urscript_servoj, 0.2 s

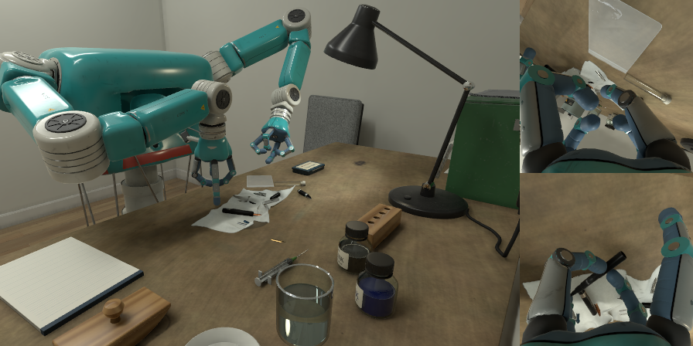R joints 74 22 -61 106 80 -99 42, 351 -4 41, -10 7 -99, 62 79 -1, 5, tips 0 -9 111, 75 0 122, 0 10 112, -79 0 121. L joints 124 77 -147 137 -126 0 -152, 358 191 65, 20 -64 -74, -22 71 -67, 6, tips 0 0 123, 20 0 91, 0 -19 91, -19 0 91. Torso joints 311. Camera 930 -500 315, -63 72 -31, 75 66 -1
servoj([1.2916, 0.3895, -1.0601, 1.8541, 1.3908, -1.7315, 0.7328]) # right
rq_move(245) # right
set_thumb([0.000, -0.009, 0.111]) # right
set_index([0.075, 0.000, 0.122]) # right
set_middle([0.000, 0.010, 0.112]) # right
set_ring([-0.079, 0.000, 0.121]) # right
servoj([2.1675, 1.3357, -2.5622, 2.3977, -2.2037, 0.0017, -2.6486]) # left
rq_move(243) # left
set_thumb([0.000, 0.000, 0.123]) # left
set_index([0.020, 0.000, 0.091]) # left
set_middle([0.000, -0.019, 0.091]) # left
set_ring([-0.019, 0.000, 0.091]) # left
set_torso([0.311])

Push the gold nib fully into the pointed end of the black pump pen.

servoj([1.3334, 0.4006, -1.0967, 1.8210, 1.4557, -1.7061, 0.8759]) # right
rq_move(255) # right
set_thumb([0.000, -0.003, 0.106]) # right
set_index([0.076, 0.000, 0.122]) # right
set_middle([0.000, -0.001, 0.104]) # right
set_ring([-0.076, 0.000, 0.122]) # right
servoj([2.1699, 1.3347, -2.5640, 2.3973, -2.2031, 0.0004, -2.6480]) # left
set_thumb([0.000, 0.001, 0.124]) # left
set_middle([0.000, -0.020, 0.091]) # left
set_ring([-0.020, 0.000, 0.091]) # left
